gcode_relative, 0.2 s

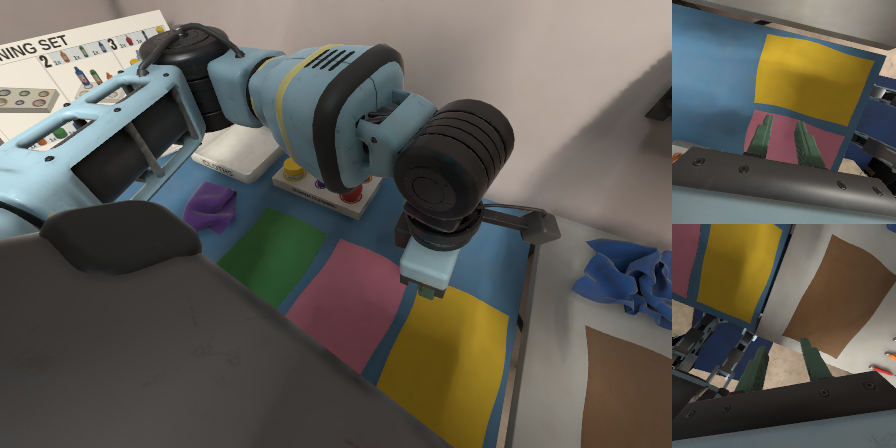R 348 -197 194, 1 0 -100, 70 -71 0, 45. L 414 49 129, 13 -14 -98, -98 -14 -11, 31. Base. Head 36 52. Camera 188 44 485, 50 36 -79, 59 -81 0

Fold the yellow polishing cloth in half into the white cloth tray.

T1 G91 G1 X4.3 Y7.9 Z-9.0 A0.0 B0.1 C6.4 S40.1
T2 G91 G1 X-4.9 Y-0.3 Z-6.5 A2.0 B2.0 C0.0 S31.0
